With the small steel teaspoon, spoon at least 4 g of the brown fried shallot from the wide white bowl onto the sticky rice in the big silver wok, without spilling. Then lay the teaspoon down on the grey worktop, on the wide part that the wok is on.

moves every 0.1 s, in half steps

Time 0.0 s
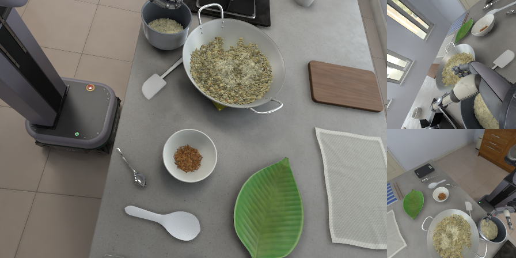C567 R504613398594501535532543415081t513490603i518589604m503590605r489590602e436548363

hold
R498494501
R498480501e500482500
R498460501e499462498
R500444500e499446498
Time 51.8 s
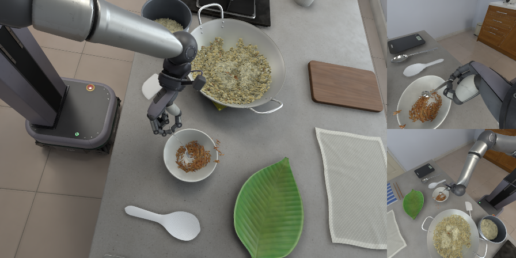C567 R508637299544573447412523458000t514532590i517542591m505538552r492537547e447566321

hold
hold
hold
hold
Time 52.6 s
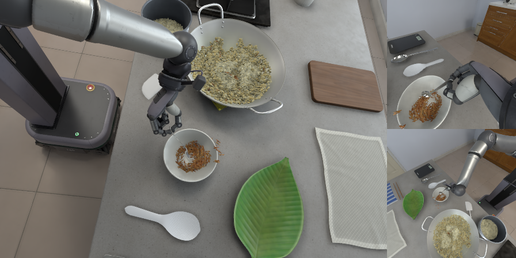C567 R508637299544573447412523458000t514532590i517542591m505538552r492537547e447566321

hold
hold
hold
hold
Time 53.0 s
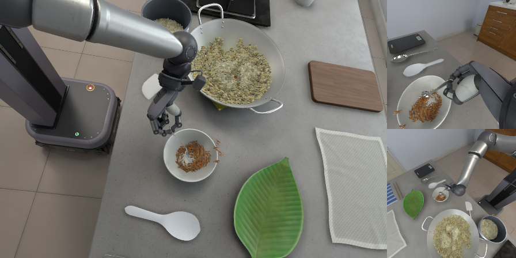C567 R508637299544573447412523458000t514532590i517542591m505538552r492537547e447566321

hold
hold
hold
Rt503507496
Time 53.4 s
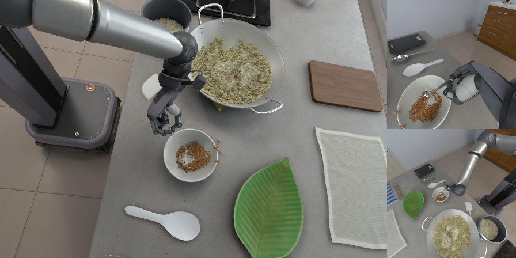C567 R508637299544573447412523458000t514532590i517542591m505538552r492537547e447566321

hold
hold
hold
hold
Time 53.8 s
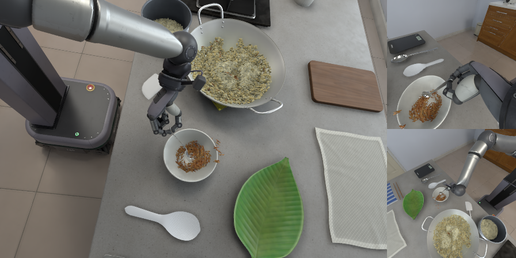C567 R508637299544573447412523458000t515532590i517542591m505538552r492537547e447566321

hold
hold
hold
hold
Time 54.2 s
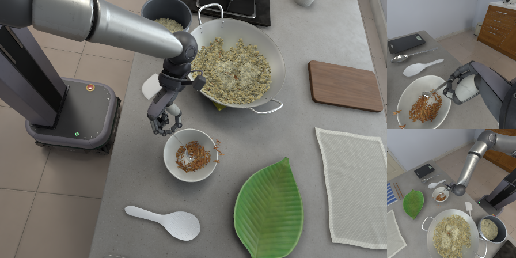C567 R508637299544573447412523458000t515532590i517542591m505538552r492537547e447566321

hold
hold
hold
hold
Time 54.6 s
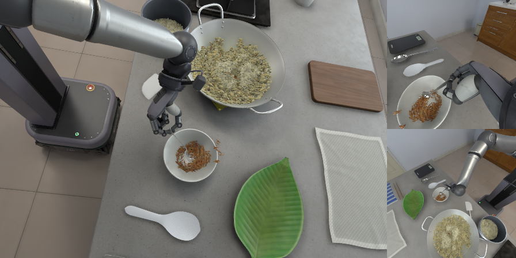C567 R508637299544573447412523458000t515532590i517542591m505538552r492537547e447566321

hold
hold
hold
hold
